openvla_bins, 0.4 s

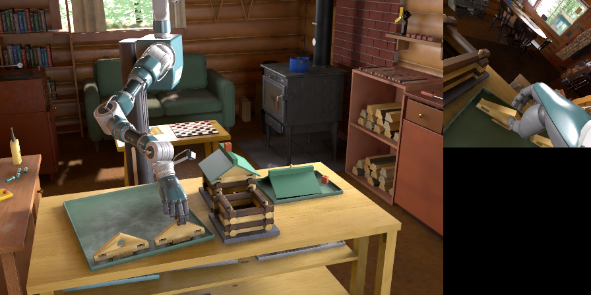R -134 225 1538, 3 94 35, 44 30 -85, 22, tips 15 28 124, 24 65 125, 6 65 125, -10 41 66, -21 39 59. Base. Camera 810, -2 -94 -34

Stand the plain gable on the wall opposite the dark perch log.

128 132 130 128 128 128 51 128 130 128 128 126 128 128 126 128 128 128 128 128 128 128 128 128 128
